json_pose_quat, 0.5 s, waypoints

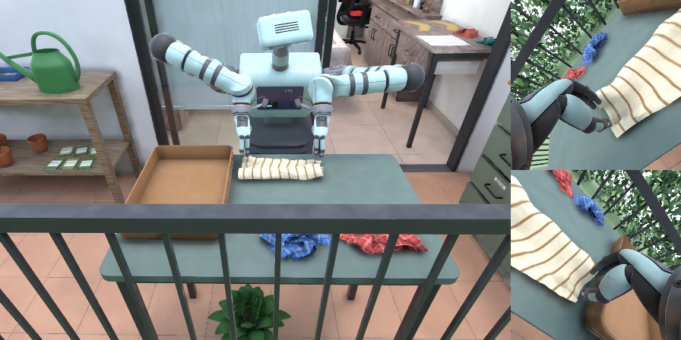R 513 -121 888, 0 0 -100, 100 0 0, 29, tips 13 18 104, 18 60 105, 3 60 105. L 514 113 887, 0 0 -100, -100 0 0, 30, tips 12 -18 105, 18 -61 105, 3 -61 105. Base. Camera 1416 -46 1468, -81 -4 -59, -3 100 -2
{"right": {"position": [0.513, -0.121, 0.888], "rotation": [0.001, 0.708, 0.706, -0.001], "gripper": 0.029, "thumb": [0.013, 0.018, 0.104], "index": [0.018, 0.060, 0.105], "middle": [0.003, 0.060, 0.105]}, "left": {"position": [0.514, 0.113, 0.887], "rotation": [0.001, -0.706, 0.709, 0.001], "gripper": 0.030, "thumb": [0.012, -0.018, 0.105], "index": [0.018, -0.061, 0.105], "middle": [0.003, -0.061, 0.105]}, "base": [0.000, 0.000, 0.000]}

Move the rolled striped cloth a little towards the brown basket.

{"right": {"position": [0.522, -0.140, 0.912], "rotation": [-0.007, 0.708, 0.706, -0.009], "gripper": 0.030, "index": [0.018, 0.059, 0.105]}, "left": {"position": [0.524, 0.099, 0.891], "gripper": 0.035, "thumb": [0.012, -0.014, 0.105], "index": [0.018, -0.064, 0.105], "middle": [0.003, -0.064, 0.105]}}
